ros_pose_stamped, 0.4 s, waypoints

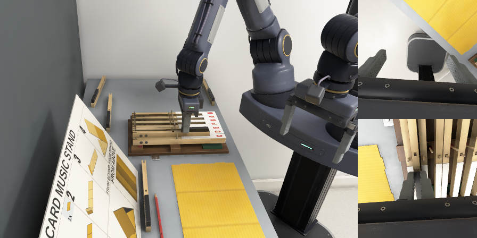R 389 -247 862, 0 0 -100, -58 -82 0, 10. L 428 145 1057, 0 0 -100, 0 -100 0, 110. Base. Camera 1021 337 1444, -60 -59 -54, -73 68 7
right_pose: {position: {x: 0.3891, y: -0.2471, z: 0.8624}, orientation: {x: -0.953, y: 0.304, z: -0.001, w: 0.001}}
right_gripper: {position: 0.0102}
left_pose: {position: {x: 0.4278, y: 0.1453, z: 1.0572}, orientation: {x: 1.000, y: 0.000, z: 0.000, w: 0.001}}
left_gripper: {position: 0.1100}
base: {forward: 0.0000, left: 0.0000, turn_left: 0.000}

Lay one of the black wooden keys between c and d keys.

right_pose: {position: {x: 0.3890, y: -0.2471, z: 0.8461}, orientation: {x: -0.953, y: 0.303, z: 0.000, w: 0.001}}
right_gripper: {position: 0.0252}
left_pose: {position: {x: 0.4280, y: 0.1453, z: 1.0571}, orientation: {x: 1.000, y: 0.000, z: 0.000, w: 0.001}}
